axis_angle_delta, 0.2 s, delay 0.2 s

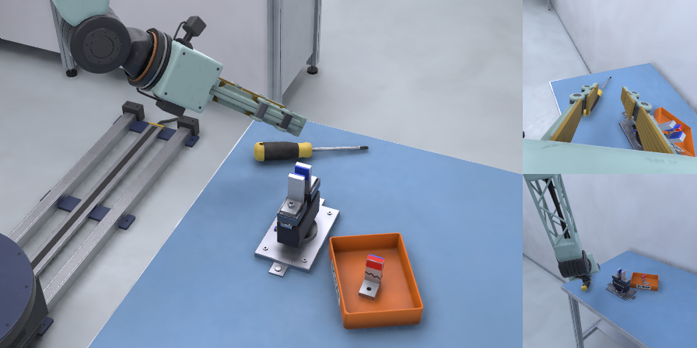R 865 133 112, 61 52 -59, 76 -59 27, 60. Camera 1259 -827 881, -31 69 -65, 92 40 -1

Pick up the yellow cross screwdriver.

position: -1.5 2.4 -3.5; rotation: 0.39 0.44 -0.81 26.5
